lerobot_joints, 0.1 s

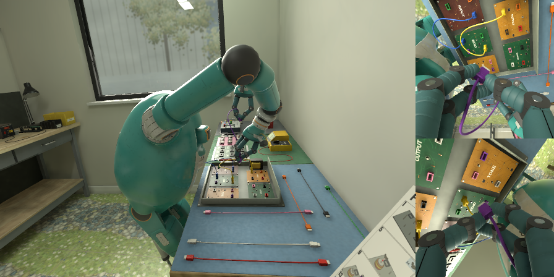R joints 135 57 -115 115 -35 66 28, 315 -87 165, -49 13 -86, -79 -50 37, 0, tips 0 -7 143, 12 15 148, -12 -4 141. L joints 139 69 -90 120 -44 74 55, 325 67 295, -17 -23 -96, 93 -36 -7, 0, tips 0 7 143, 12 -14 148, -12 3 141. Torso joints 437. Base. Camera 305 -937 501, -13 95 -28, 99 11 -8
{"right_j1.pos": 135.5, "right_j2.pos": 57.3, "right_j3.pos": -115.5, "right_j4.pos": 115.1, "right_j5.pos": -35.0, "right_j6.pos": 65.6, "right_j7.pos": 27.8, "right_grip.pos": 0, "right_thumb_x.pos": 0.0, "right_thumb_y.pos": -7.2, "right_thumb_z.pos": 142.8, "right_index_x.pos": 11.5, "right_index_y.pos": 14.6, "right_index_z.pos": 147.8, "right_middle_x.pos": -11.5, "right_middle_y.pos": -3.9, "right_middle_z.pos": 141.1, "left_j1.pos": 139.3, "left_j2.pos": 68.8, "left_j3.pos": -89.7, "left_j4.pos": 120.3, "left_j5.pos": -44.1, "left_j6.pos": 74.3, "left_j7.pos": 54.6, "left_grip.pos": 0, "left_thumb_x.pos": 0.0, "left_thumb_y.pos": 7.2, "left_thumb_z.pos": 143.3, "left_index_x.pos": 11.5, "left_index_y.pos": -14.5, "left_index_z.pos": 148.2, "left_middle_x.pos": -11.5, "left_middle_y.pos": 3.4, "left_middle_z.pos": 141.2, "t1.pos": 436.6, "forward.pos": 0.0, "left.pos": 0.0, "turn_left.pos": 0.0}

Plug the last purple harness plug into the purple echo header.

{"right_j1.pos": 136.5, "right_j2.pos": 53.6, "right_j3.pos": -116.2, "right_j4.pos": 119.0, "right_j5.pos": -41.6, "right_j6.pos": 67.5, "right_j7.pos": 22.2, "right_grip.pos": 0, "right_thumb_x.pos": 0.0, "right_thumb_y.pos": 19.0, "right_thumb_z.pos": 125.8, "right_index_x.pos": 11.5, "right_index_y.pos": -15.4, "right_index_z.pos": 132.2, "right_middle_x.pos": -11.5, "right_middle_y.pos": -15.8, "right_middle_z.pos": 134.0, "left_j1.pos": 133.0, "left_j2.pos": 69.0, "left_j3.pos": -88.7, "left_j4.pos": 127.4, "left_j5.pos": -49.3, "left_j6.pos": 68.3, "left_j7.pos": 41.9, "left_grip.pos": 0, "left_thumb_x.pos": 0.0, "left_thumb_y.pos": -20.2, "left_thumb_z.pos": 124.8, "left_index_x.pos": 11.5, "left_index_y.pos": 16.6, "left_index_z.pos": 131.7, "left_middle_x.pos": -11.5, "left_middle_y.pos": 16.2, "left_middle_z.pos": 133.1, "t1.pos": 437.2, "forward.pos": -0.1, "left.pos": 0.0, "turn_left.pos": 0.0}
